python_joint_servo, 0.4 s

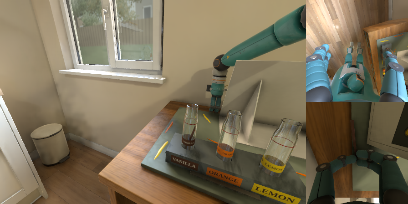R joints 40 88 -62 58 -70 64 42, 349 -686 25, 0 1 -100, -40 92 1, 0, tips 0 -10 129, 12 6 130, -12 6 130. L joints 122 32 -67 71 -69 107 -19, 440 -22 428, 1 0 -100, 0 -100 0, 126, tips 0 75 145, 12 -74 147, -12 -74 147. Torso joints 479. Base. Head -46 21. Camera 173 -67 292, 65 -67 -36, -72 -70 0
right.servo_j([0.704, 1.541, -1.082, 1.013, -1.225, 1.109, 0.733])
right.gripper.move(0.000)
right.move_thumb(0.000, -0.010, 0.129)
right.move_index(0.012, 0.006, 0.130)
right.move_middle(-0.012, 0.006, 0.130)
left.servo_j([2.125, 0.560, -1.168, 1.248, -1.204, 1.873, -0.329])
left.gripper.move(0.126)
left.move_thumb(0.000, 0.075, 0.145)
left.move_index(0.012, -0.074, 0.147)
left.move_middle(-0.012, -0.074, 0.147)
torso.move(0.479)
base.move(0.000, 0.000, 0.000)
head.move(-0.799, 0.368)

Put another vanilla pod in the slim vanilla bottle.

right.servo_j([0.708, 1.552, -1.079, 1.021, -1.224, 1.117, 0.735])
right.move_thumb(0.000, -0.007, 0.127)
right.move_index(0.012, 0.003, 0.129)
right.move_middle(-0.012, 0.004, 0.129)
left.servo_j([2.124, 0.560, -1.168, 1.249, -1.204, 1.873, -0.329])
head.move(-0.797, 0.366)
